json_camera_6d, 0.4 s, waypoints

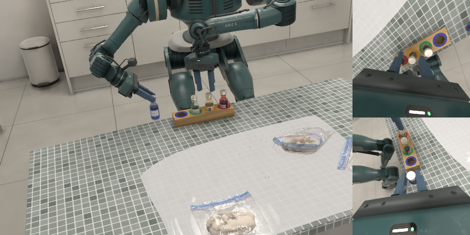R -89 -74 1439, 81 47 35, 10 48 -87, 23. L 106 -107 1435, 16 92 35, -82 -8 57, 42. Base. Camera 745, -11 -87 -48
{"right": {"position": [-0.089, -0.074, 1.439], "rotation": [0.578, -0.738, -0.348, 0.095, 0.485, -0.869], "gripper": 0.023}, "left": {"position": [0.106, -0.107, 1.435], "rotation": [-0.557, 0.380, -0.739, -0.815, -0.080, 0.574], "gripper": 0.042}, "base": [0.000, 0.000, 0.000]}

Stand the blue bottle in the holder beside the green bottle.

{"right": {"position": [-0.034, -0.103, 1.428], "rotation": [0.577, -0.741, -0.343, 0.093, 0.477, -0.874], "gripper": 0.000}, "left": {"position": [0.213, -0.115, 1.385], "rotation": [-0.281, 0.107, -0.954, -0.898, 0.321, 0.300], "gripper": 0.042}, "base": [0.000, 0.000, 0.001]}
